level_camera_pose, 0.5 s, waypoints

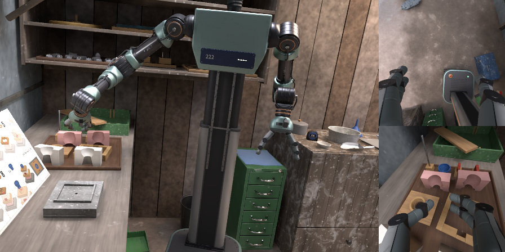R -472 434 1393, -32 68 66, 90 0 43, 29, tips 0 -24 145, 12 23 147, -12 23 147. L 393 400 1185, -4 95 -30, -99 0 15, 126, tips 0 75 145, 12 -74 147, -12 -74 147. Base. Camera 1377, 3 26 96, 100 -10 0
R382609598468568566590500543029t500500500i500500500m500500500 L598600546496595470401500515126t500500500i500500500m500500500 B500500500

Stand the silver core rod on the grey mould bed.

R366608627431527567570500571030 L598600546495595471401500515126
